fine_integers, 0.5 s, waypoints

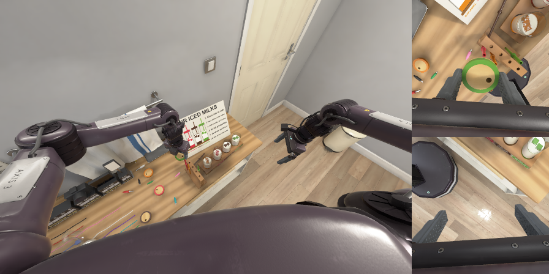R 387 -419 301, 9 25 -96, 94 -34 0, 110. L 482 57 244, 0 0 -100, -49 -87 0, 57. Base. Camera 127 -15 883, 57 -10 -82, -18 -98 0
38666,-41915,30118,-24350,-17003,-3228,11000,48179,5654,24406,30359,-7967,-43,5714,0,0,0

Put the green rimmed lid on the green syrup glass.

38622,-41732,30201,-24362,-17013,-3223,11000,48108,5852,24451,30345,-7982,-24,4733,521,-1806,-19
